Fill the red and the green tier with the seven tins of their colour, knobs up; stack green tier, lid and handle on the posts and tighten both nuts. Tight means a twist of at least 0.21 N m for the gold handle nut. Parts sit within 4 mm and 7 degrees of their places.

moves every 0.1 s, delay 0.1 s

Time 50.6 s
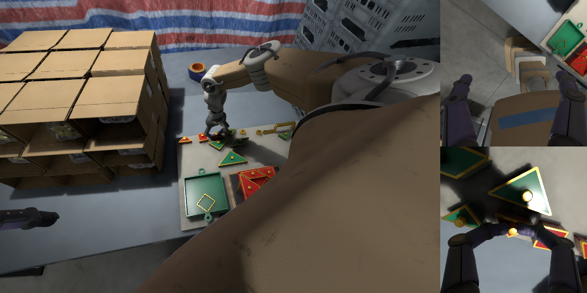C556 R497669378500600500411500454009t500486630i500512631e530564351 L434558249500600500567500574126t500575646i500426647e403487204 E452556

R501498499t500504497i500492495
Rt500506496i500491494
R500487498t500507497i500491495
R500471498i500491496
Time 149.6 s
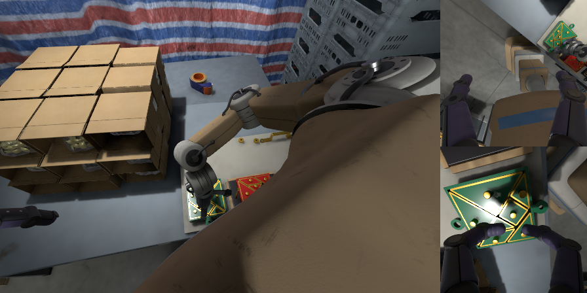C556 R488669298500600500491500400022t500481630i500519631e521583336 L434558249500600500567500574126t500575646i500426647e403487205 E452556

Rt500453511i500547513
Rt500433501i500567503
Rt500435487i500567488
Rt500460484
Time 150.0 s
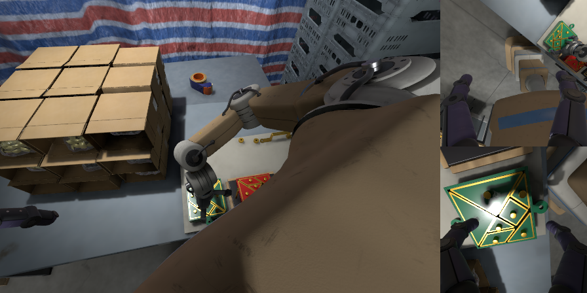C556 R488669298500600500491500400126t500426640i500571644e520583336 L434558249500600500567500574126t500575646i500426647e403487205 E452556

hold
hold
Ri500502498
R500498500500495500500t500505504i500495503
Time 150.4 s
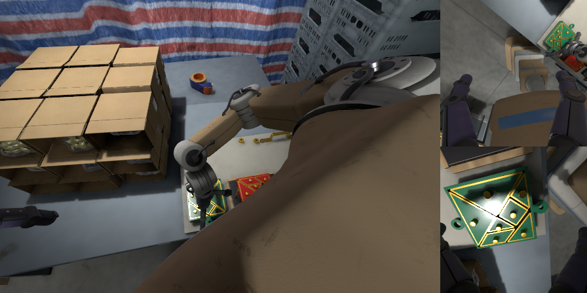C556 R488669298500600500491500400126t500399626i500602629e520583336 L434558249500600500567500574126t500575646i500426647e403487205 E452556

R500498502500483500500e490486507
R500499505501469500500t500505504i500495503e485478510
R500499507501458500500t500502501i500497502e488480509
R499499507500451500500t500501502i500498501
